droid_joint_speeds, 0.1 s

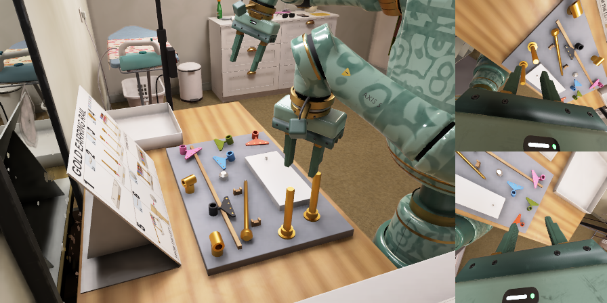R joints 56 79 -44 130 -145 115 -32, 390 -378 1131, 29 -11 -95, 60 -75 27, 55. L joints 63 13 -61 95 114 -133 152, 433 12 1045, -3 -13 -99, 55 -83 9, 39. Torso joints 425. Base. Camera 732 465 1387, -28 -81 -51, -94 34 -2

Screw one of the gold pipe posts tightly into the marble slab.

[0.00, 0.00, 0.00, 0.00, 0.00, -0.01, 0.00, 0.50, -0.07, -0.24, -0.16, -0.33, -0.30, 0.01, -0.26, 0.65, 0.000, 0.000, 0.000, 0.00]
